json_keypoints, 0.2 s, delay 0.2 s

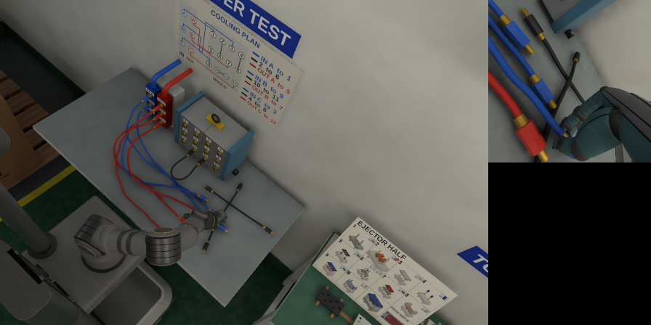R 439 -207 24, 3 -24 -97, 100 -3 4, 6, tips 11 26 105, 18 41 105, 4 49 105. Base. Camera -76 -409 1392, 50 19 -84, 61 -77 19
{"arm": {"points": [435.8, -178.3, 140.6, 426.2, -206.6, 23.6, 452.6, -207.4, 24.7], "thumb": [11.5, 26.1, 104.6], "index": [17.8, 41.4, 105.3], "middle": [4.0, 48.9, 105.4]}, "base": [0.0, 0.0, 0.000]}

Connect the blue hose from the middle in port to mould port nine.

{"arm": {"points": [452.8, -106.2, 184.3, 446.6, -135.9, 67.8, 466.6, -134.7, 68.2], "thumb": [14.4, 44.1, 98.6], "index": [16.2, 28.9, 99.3], "middle": [3.9, 42.4, 102.4]}, "base": [0.0, -0.2, 0.000]}
